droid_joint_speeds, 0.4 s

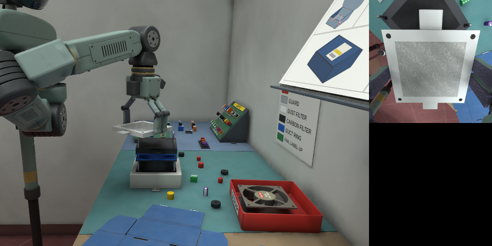R joints 84 108 -57 125 -55 104 1, 529 -80 177, 0 0 -100, 77 -64 0, 119. Torso joints 566. Base. Camera 592 -880 366, 7 98 -21, 100 -6 3

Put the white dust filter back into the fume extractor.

[-0.45, 0.04, -0.11, -0.16, -0.07, -0.01, -1.02, 0.08, -0.001, 0.000, 0.000, 0.000]
